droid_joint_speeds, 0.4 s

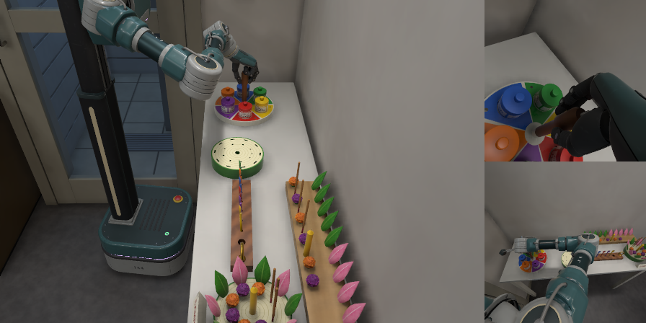R joints 70 25 -93 119 33 -75 73, 443 90 131, 1 1 -100, 89 45 2, 17, tips 16 30 124, 23 61 125, 7 64 125, -10 43 56, -22 42 51. Torso joints 747. Base. Camera 560 -1229 841, -7 76 -64, 99 10 2

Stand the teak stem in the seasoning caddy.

[0.01, 0.00, 0.01, 0.00, 0.01, 0.00, -0.01, 0.77, 0.001, -0.052, 0.014, 0.005, 0.032, 0.009, 0.001, 0.031, 0.010, 0.000, 0.000, 0.000, 0.000, 0.000, 0.000, 0.000, 0.000, 0.000, 0.000]
